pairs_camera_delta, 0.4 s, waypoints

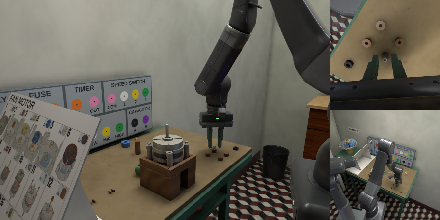R 185 127 860, 1 97 24, -100 3 -8, 26. Base. Camera 381, -1 -97 -24

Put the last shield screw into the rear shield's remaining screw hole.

position x=+0 y=+3 z=+1 rotation rx=+0.5 ry=+0.0 rz=+0.1 grip=-26 | base forward=+0 left=+0 turn_left=+0.0
